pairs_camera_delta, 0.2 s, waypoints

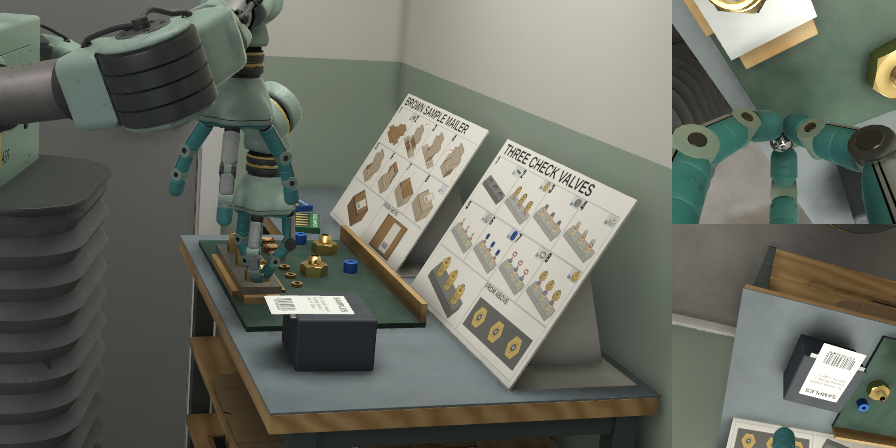R -126 -32 1350, -8 96 25, 0 -25 97, 142, tips 0 -82 147, 71 41 147, -71 41 147. L -114 69 1687, -7 97 25, 94 -2 34, 10, tips 0 8 146, 9 -5 146, -18 -10 146. Base. Camera 572, 7 -97 -25

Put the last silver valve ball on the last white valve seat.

R: position x=+0 y=+0 z=+1 rotation rx=-0.1 ry=+0.0 rz=-0.1 | L: position x=-5 y=-33 z=+59 rotation rx=+0.0 ry=-0.1 rz=+0.2 grip=-10 thumb thumb_x=+0 thumb_y=-5 thumb_z=-3 index index_x=-7 index_y=+3 index_z=-4 middle middle_x=+9 middle_y=+5 middle_z=-4 | base forward=+0 left=+0 turn_left=+0.0
